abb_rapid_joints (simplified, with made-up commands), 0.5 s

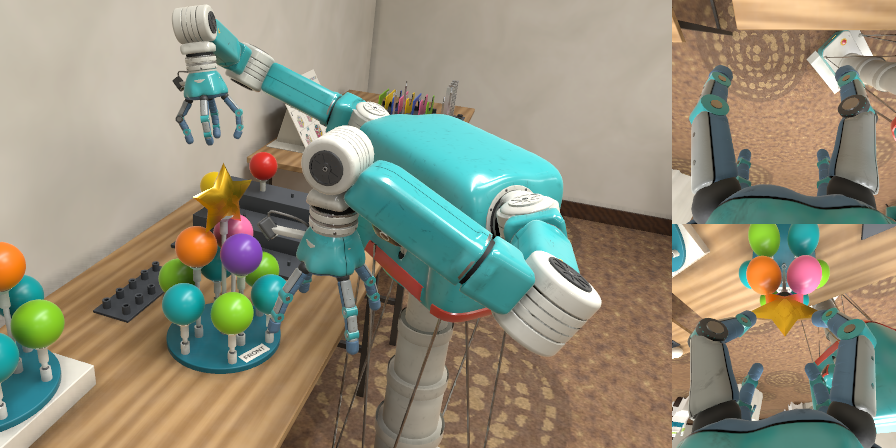R joints 98 65 -58 91 -58 106 81, 428 -230 1219, -9 22 -97, -91 38 17, 80, tips 0 -47 123, 47 0 123, 0 47 123, -46 0 123. L joints 79 70 -42 99 -79 116 -40, 439 331 1153, 0 0 -100, 0 -100 0, 126, tips 0 73 123, 73 0 123, 0 -73 123, -73 0 123. Torso joints 459. Base. Camera 754 918 1602, -43 -79 -43, -89 44 7
T_ROB_R: MoveAbsJ [98.0,65.4,-57.9,90.9,-58.4,106.1,81.1], v10, fine, tool0;
T_ROB_R: g_MoveTo 79.7;
T_ROB_R: Set_thumb [0.0,-46.6,122.9];
T_ROB_R: Set_index [46.6,0.0,123.0];
T_ROB_R: Set_middle [0.0,46.5,123.2];
T_ROB_R: Set_ring [-46.4,0.0,123.0];
T_ROB_L: MoveAbsJ [78.5,69.7,-42.5,98.8,-78.7,115.7,-40.0], v10, fine, tool0;
T_ROB_L: g_MoveTo 126.1;
T_ROB_L: Set_thumb [0.0,72.7,123.1];
T_ROB_L: Set_index [72.8,0.0,123.1];
T_ROB_L: Set_middle [0.0,-72.8,123.1];
T_ROB_L: Set_ring [-72.8,0.0,123.1];
Set_torso [458.6];
Set_base [0.0,0.0,0.0];

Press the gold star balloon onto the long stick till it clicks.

Stop;
